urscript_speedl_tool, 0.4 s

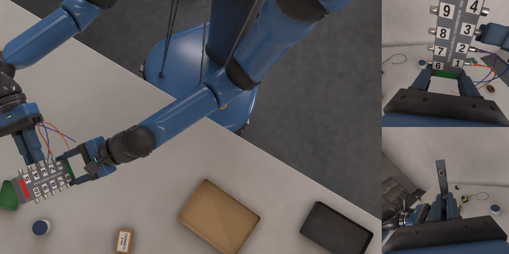R -373 958 64, 37 17 -92, -89 35 -29, 13. L -319 1048 40, -87 41 -28, -38 -16 91, 60. Base. Camera 1326, 0 99 14, 100 0 0

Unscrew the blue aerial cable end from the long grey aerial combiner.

speedl(in_tool([0.000, 0.000, 0.001, 0.01, -0.02, 1.34]), a=5) # right
rq_move(254) # right
speedl(in_tool([0.000, 0.000, 0.000, 0.00, 0.00, 0.00]), a=5) # left
rq_move(120) # left
set_base([0.000, 0.000, 0.000])
